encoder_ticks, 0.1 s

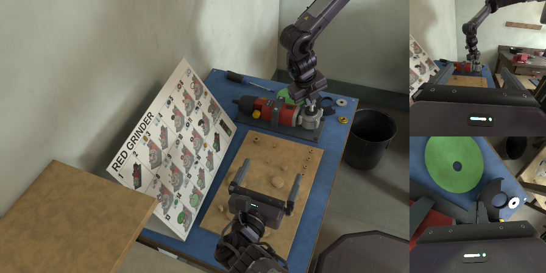R joints 81 38 -123 87 -66 -4 6, 408 -276 24, -18 -17 -97, -69 -68 25, 3. L joints 52 69 -97 95 5 64 -130, 406 148 212, -1 -100 0, -100 1 0, 110. Torso joints 850. Base. Camera 267 609 898, 36 -55 -75, -90 -42 -12
2971,2484,649,3043,1302,2003,2115,3,2634,2829,948,3130,2103,2776,563,110,850,0,0,2048

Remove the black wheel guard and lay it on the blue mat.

2970,2486,648,3046,1307,1997,2117,22,2635,2828,948,3130,2103,2776,564,110,850,0,0,2048
